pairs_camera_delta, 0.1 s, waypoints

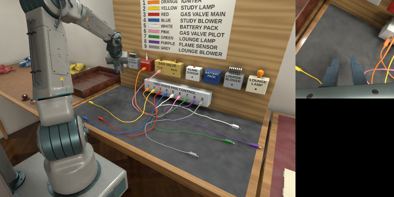R -158 -159 1023, 3 56 82, 100 -3 -2, 22. Base. Camera 528, -3 -89 -46

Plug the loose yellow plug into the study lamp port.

position x=-68 y=+41 z=+14 rotation rx=+1.7 ry=-16.5 rz=-7.9 grip=-1 | base forward=+0 left=+0 turn_left=+0.0
